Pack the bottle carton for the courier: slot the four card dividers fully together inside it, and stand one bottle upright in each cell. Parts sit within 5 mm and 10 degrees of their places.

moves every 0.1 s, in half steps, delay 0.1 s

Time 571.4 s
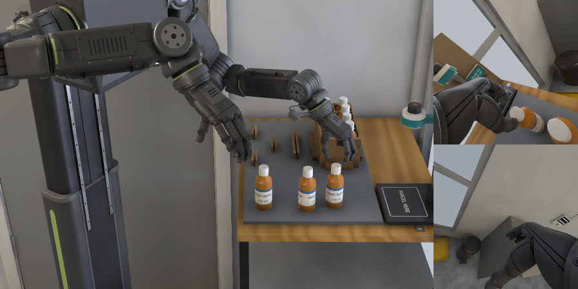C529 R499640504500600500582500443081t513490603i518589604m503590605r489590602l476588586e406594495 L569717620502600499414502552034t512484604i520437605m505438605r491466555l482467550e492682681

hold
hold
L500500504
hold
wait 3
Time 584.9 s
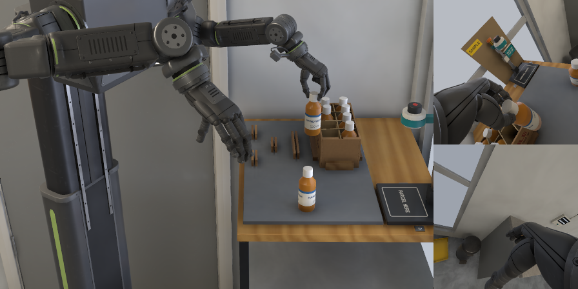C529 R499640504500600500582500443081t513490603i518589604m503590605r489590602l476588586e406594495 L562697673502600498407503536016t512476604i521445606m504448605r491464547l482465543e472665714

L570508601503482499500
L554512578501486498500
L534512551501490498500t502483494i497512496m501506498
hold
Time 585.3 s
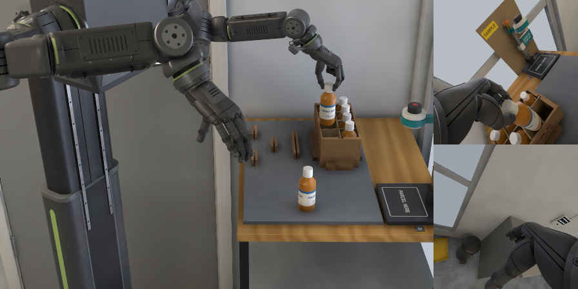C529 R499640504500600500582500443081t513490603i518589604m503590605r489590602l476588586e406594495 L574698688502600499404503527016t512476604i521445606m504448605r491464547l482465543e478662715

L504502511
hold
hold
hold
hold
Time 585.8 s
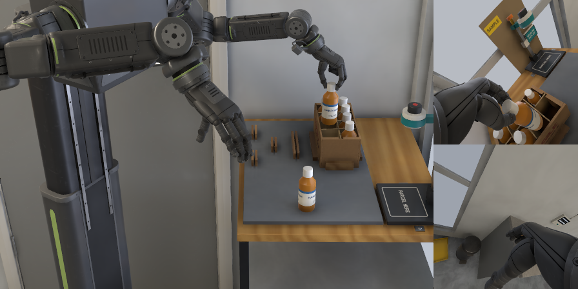C529 R499640504500600500582500443081t513490603i518589604m503590605r489590602l476588586e406594495 L575699691503600499403503525017t512476604i520445606m506448605r491464547l482465543e479662715

L496498498
L495498497
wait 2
L496496498
hold
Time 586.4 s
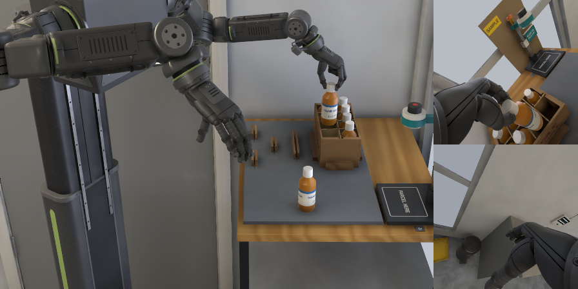C529 R499640504500600500582500443081t513490603i518589604m503590605r489590602l476588586e406594495 L575699690503600499403503525017t512476604i520445606m506448605r491464547l482465543e479662715

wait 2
L499506502
L498518504503500499500
L498530504
L498540504
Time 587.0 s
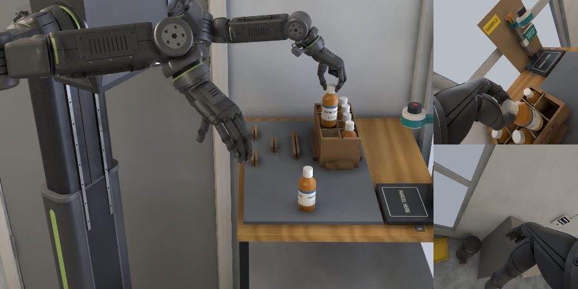C529 R499640504500600500582500443081t513490603i518589604m503590605r489590602l476588586e406594495 L575702691503600500403503525017t512476604i520445606m506448605r491464547l482465543e479663714

L497564501501500498500
L497588501
L496600500
L497594501
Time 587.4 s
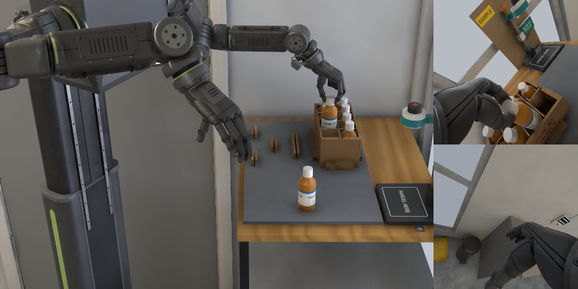C529 R499640504500600500582500443081t513490603i518589604m503590605r489590602l476588586e406594495 L575712691503600500403503525017t512476604i520445606m506448605r491464547l482465543e478665712

L496570500
L498546499t501487496i499509497m500505498
L496524498t500496499i500503499m500502499
L498512499t500501500i500499500m500499500
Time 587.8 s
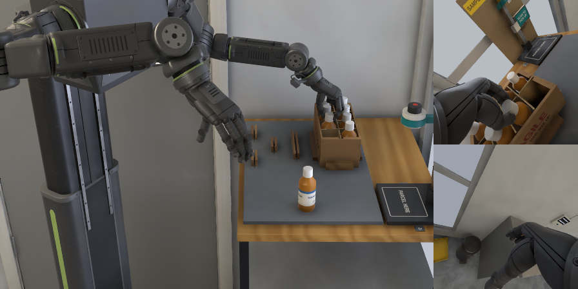C529 R499640504500600500582500443081t513490603i518589604m503590605r489590602l476588586e406594495 L575724691504600500403504525017t512476604i520445605m506448605r491464547l482465543e479669708

Lt500501500i499498500m500498500
Lt500501500i499498500m500497500
Lt500502500i500497500m500497500
Lt501505500i500495500m500493500r500501501l500500501
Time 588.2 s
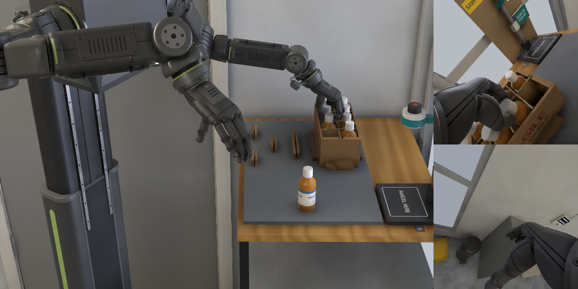C529 R499640504500600500582500443081t513490603i518589604m503590605r489590602l476588586e406594495 L575725691504600500403504525022t512478604i519443605m506446605r491464547l482465543e479669708

Lt501507500i500495500m500490500r501502503
Lt501505500r500501505l500502504
Lt500502500m500497500l500501503
Lr500500502l501501505
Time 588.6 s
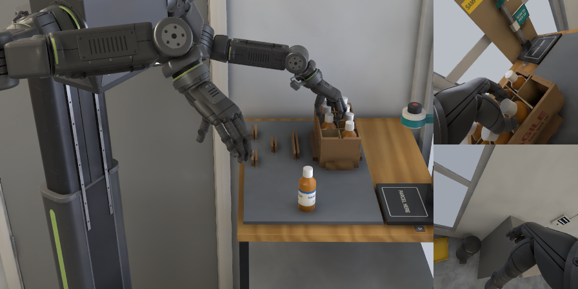C529 R499640504500600500582500443081t513490603i518589604m503590605r489590602l476588586e406594495 L575725691504600500403504525035t513484604i519437605m506437605r492466551l482466545e479669708

L497496501r500500502
L497482501l501501502
L497464497r500500502l500500501
L488450473500502500500r500500502l500500501
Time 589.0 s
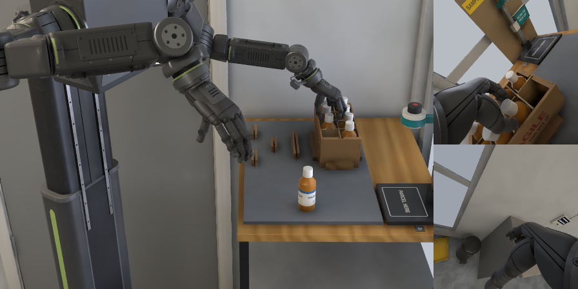C529 R499640504500600500582500443081t513490603i518589604m503590605r489590602l476588586e406594495 L575724691504600500403504525034t513484604i519437605m506437605r492466553l482467549e479669708

L479448442500504500500l500500501
L468458408500508500500
L462470388499512502500r500500501
L458480377499518502500
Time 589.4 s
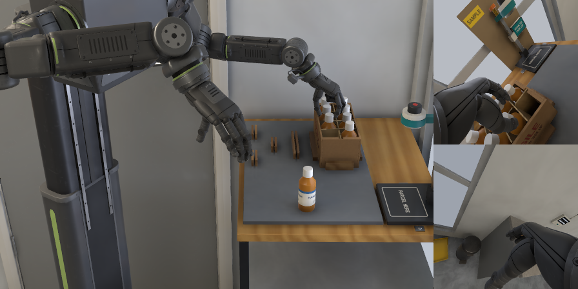C529 R499640504500600500582500443081t513490603i518589604m503590605r489590602l476588586e406594495 L572716681504600501404503528034t513484604i519437605m506437605r492466555l482467550e477669709

L455488373499522502500
L456492372497526501500
L456494372497526501500
L456496372497528501500
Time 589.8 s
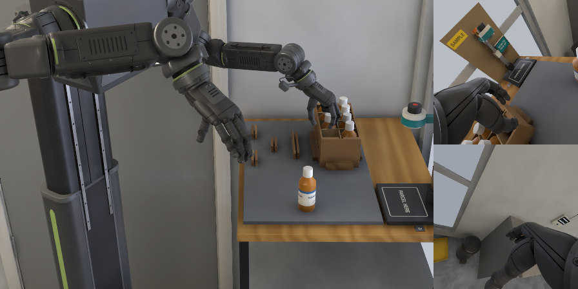C529 R499640504500600500582500443081t513490603i518589604m503590605r489590602l476588586e406594495 L564714658503600500409503541034t513484604i519437605m506437605r492466556l482467550e476674704

L456498372497528501500
L456500372499526502500
L458500372499524502500
L458502377499518502500
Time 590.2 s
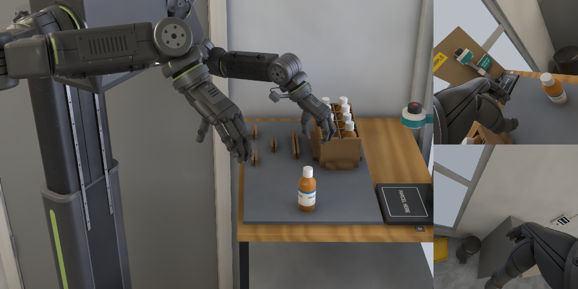C529 R499640504500600500582500443081t513490603i518589604m503590605r489590602l476588586e406594495 L557714637502600499416502553034t513484604i519437605m506437605r492466556l482467550e479678697

L461504385497514501500
L467508405497510501500
L475512431
L484510459
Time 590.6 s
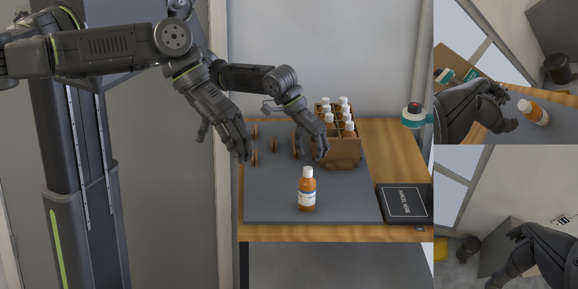C529 R499640504500600500582500443081t513490603i518589604m503590605r489590602l476588586e406594495 L552716620502600499419502559034t513484604i519437605m506437605r492466556l482467550e481682688

hold
hold
hold
hold
hold
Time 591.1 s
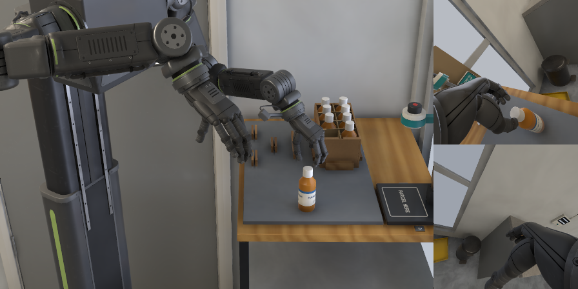C529 R499640504500600500582500443081t513490603i518589604m503590605r489590602l476588586e406594495 L551716617502600498420502559034t513484604i519437605m506437605r492466556l482467550e481683686

hold
hold
L500500504
hold
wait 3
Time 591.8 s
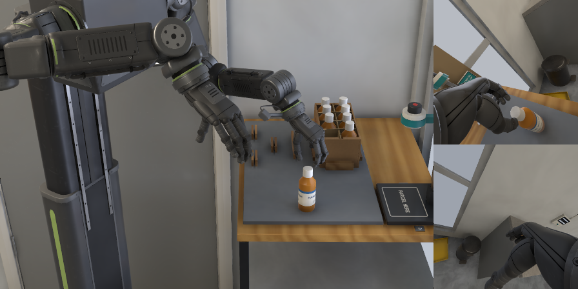C529 R499640504500600500582500443081t513490603i518589604m503590605r489590602l476588586e406594495 L551717618501600498420502559034t513484604i519437605m506437605r492466556l482467550e481683687

L501512503501500498500
L501526503
L501538503
L499540502t500498500i500503500m500502500
L499534502t500492500i500509500m500508500
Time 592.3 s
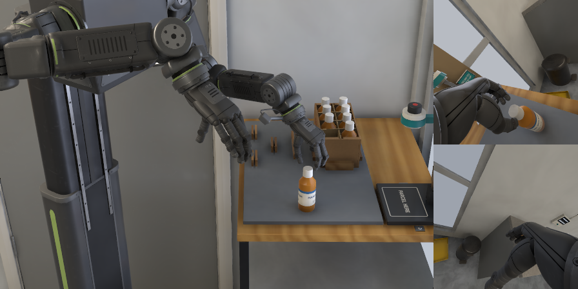C529 R499640504500600500582500443081t513490603i518589604m503590605r489590602l476588586e406594495 L552720618502600499420502559034t513484604i519437605m506437605r492466556l482467550e480683686

L497526501t500496500i500504500m500504500
Lt500494499i500503499m500502499r500500499l500500499
Lt500499500i500503500m500502500r500501500l501500500
Lt500497500i500505500m500504500r500501500
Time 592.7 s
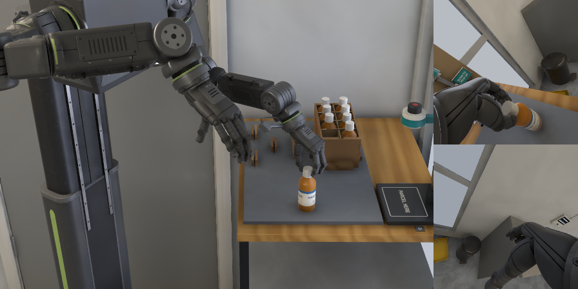C529 R499640504500600500582500443081t513490603i518589604m503590605r489590602l476588586e406594495 L551725618502600499420503559023t513478604i520443605m506442604r492466555l482467550e479684686

Lt500503501i500500501
Lm500504500r500499500
Lt501494499i500504499m500501500
L499488502t501487497i499508498m499503499r500500498l500500498
